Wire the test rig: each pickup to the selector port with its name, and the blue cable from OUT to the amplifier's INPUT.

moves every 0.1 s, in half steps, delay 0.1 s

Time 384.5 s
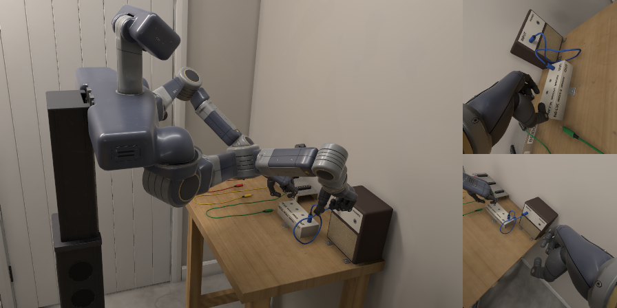C524 R572652509486598516574500568015t518526606i517568608m506544574r490540566l479539560e516630532 L557694600536591519416523549012t517472606i517434608m506456574r490460566l478461560e463609637

L479504510522528493500
L478506512522530493500
L478508512522530493500
L480510513521528490500
L479512510520528492500
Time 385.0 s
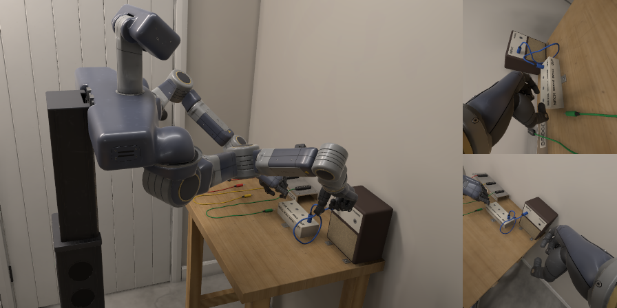C524 R572652509486598516574500568015t518526606i517568608m506544574r490540566l479539560e516630532 L552696604549583526435516574012t517472606i517434608m506456574r490460566l478461560e454613641

L478514512522528493500
L480514513522528493500
L481516511522528493500
L482518510519524493500
L486524507513518494500
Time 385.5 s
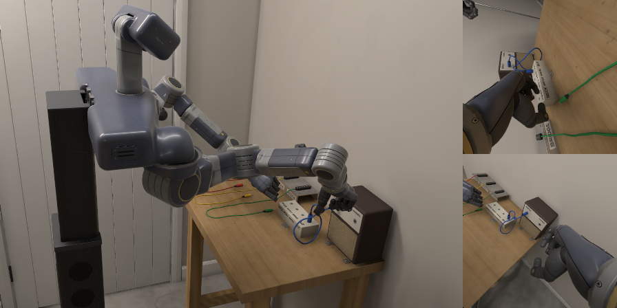C524 R572652509486598515574500568015t518526606i517568608m506544574r490540566l479539560e516630532 L548701608562574527457503590012t517472606i517434608m506456574r490460566l478461560e447619642

L491526503509512497500
L496524499
L498518499
L498508499
hold
